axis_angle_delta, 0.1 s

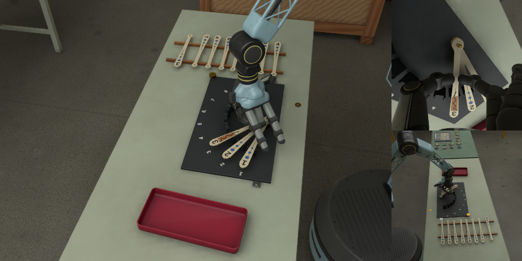R 636 -18 36, -6 13 -99, -41 90 15, 6, tips 0 -16 158, 30 121 160, 0 12 160, -30 123 159. Camera 855 937 1008, -3 -70 -71, -100 8 -4

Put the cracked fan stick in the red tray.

position: 0.0 0.0 1.9; gripper: 0.0; thumb: 0.0 0.4 -0.2; index: 0.0 -0.8 0.6; middle: 0.0 -0.7 -0.4; ring: 0.0 -1.0 0.8
